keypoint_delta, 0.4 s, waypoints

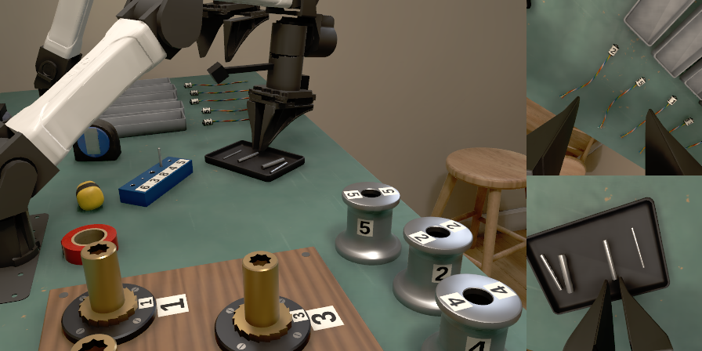R -16 304 827, -13 99 -11, -70 -1 71, 13. L -100 195 1038, 2 100 0, -70 1 72, 75. Camera 329, -1 40 92, 100 3 0

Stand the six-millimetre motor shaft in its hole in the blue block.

R501508498496498498496498498 L500500500500500500500500500
